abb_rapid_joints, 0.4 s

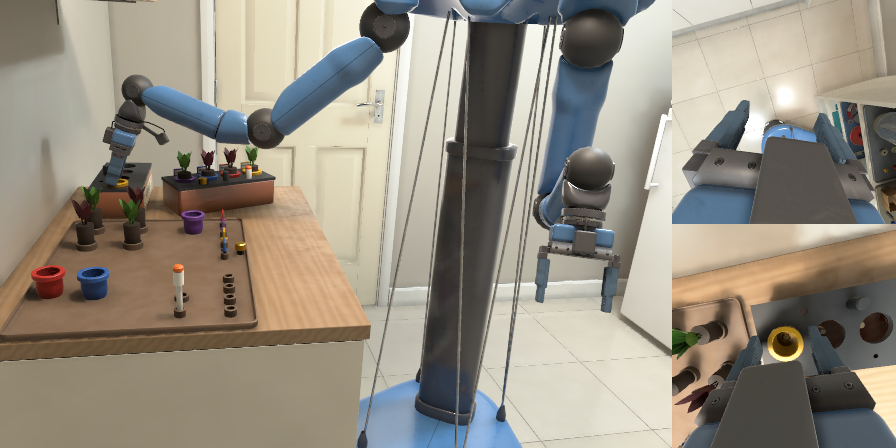R joints 70 41 68 5 -92 -15, 315 -817 101, 18 -25 -95, -81 -59 0, 68. L joints 10 -10 136 0 -104 0, 410 273 77, 37 7 -93, 17 -99 -1, 94. Torso joints 687. Base. Camera 1378 248 495, -87 -37 -33, -41 91 5
T_ROB_R: MoveAbsJ [70.3,41.2,68.3,4.8,-92.0,-15.4], vmax, fine, tool0;
T_ROB_R: g_MoveTo 67.9;
T_ROB_L: MoveAbsJ [9.6,-10.2,136.1,-0.4,-103.9,0.1], vmax, fine, tool0;
T_ROB_L: g_MoveTo 94.0;
Set_torso [687.3];
Set_base [0.0,0.0,0.0];

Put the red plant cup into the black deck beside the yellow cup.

T_ROB_R: MoveAbsJ [66.9,41.5,74.1,4.3,-96.9,-12.7], vmax, fine, tool0;
T_ROB_L: MoveAbsJ [9.7,-10.2,136.0,-0.4,-103.9,0.0], vmax, fine, tool0;
